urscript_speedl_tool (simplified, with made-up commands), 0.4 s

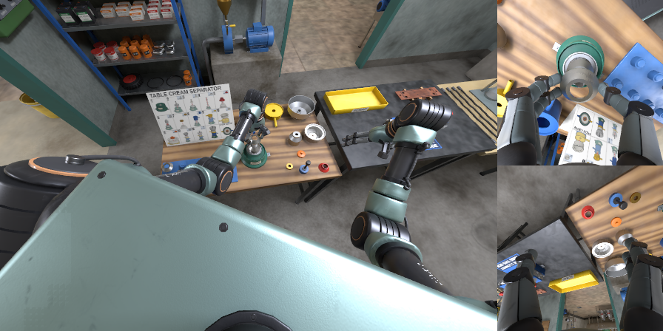R 446 537 354, 7 96 26, -96 0 28, 126, tips 0 -75 146, 12 74 147, -12 74 147. L 29 664 483, 1 100 1, -79 1 -62, 52, tips 0 35 145, 12 -34 147, -12 -35 147. Base. Camera 843, 0 89 45, 100 0 0

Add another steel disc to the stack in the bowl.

right: speedl(in_tool([0.001, 0.001, -0.001, 0.00, 0.00, 0.00]), a=5)
right: rq_move(0)
right: set_thumb([0.000, 0.000, 0.000])
right: set_index([0.000, 0.000, 0.000])
right: set_middle([0.000, 0.000, 0.000])
left: speedl(in_tool([0.001, -0.001, 0.029, 0.00, 0.00, 0.00]), a=5)
left: rq_move(179)
left: set_thumb([0.000, 0.000, 0.000])
left: set_index([0.000, 0.000, 0.000])
left: set_middle([0.000, 0.000, 0.000])
set_base([0.000, 0.000, 0.000])
